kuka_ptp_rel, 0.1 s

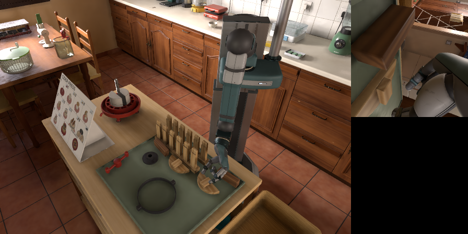R joints 10 59 118 -61 -68, 608 -120 890, 51 -65 -56, 79 62 0, 23, tips 15 20 124, 15 73 125, 6 43 74. Torso joints 748. Base. Camera 1242 -127 1715, -76 -15 -63, -17 98 -2

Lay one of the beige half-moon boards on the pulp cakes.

PTP_REL {A1 0.09, A2 1.34, A3 -0.70, A4 -0.66, A5 -0.04}
GRIP(23.1)
